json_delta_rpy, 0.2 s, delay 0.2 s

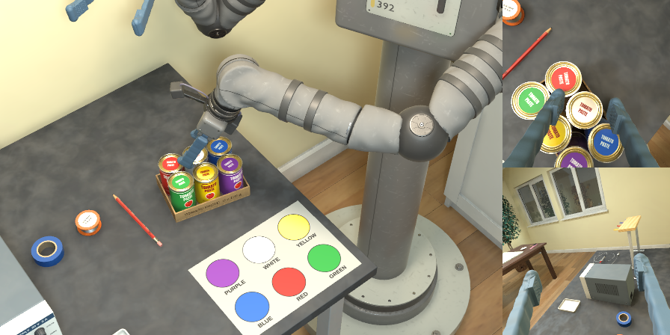R 448 -458 430, 100 4 -7, 4 -99 -10, 124. L 410 -329 107, 6 -44 -89, -99 -15 1, 59. Camera 1350 314 1394, -56 -30 -77, -45 89 -2

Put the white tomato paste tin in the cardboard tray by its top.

{"left": {"position": {"x": -3.3, "y": 18.9, "z": 30.1}, "rotation": {"roll": -0.1, "pitch": -0.1, "yaw": 0.0}, "grip": 0.77}}
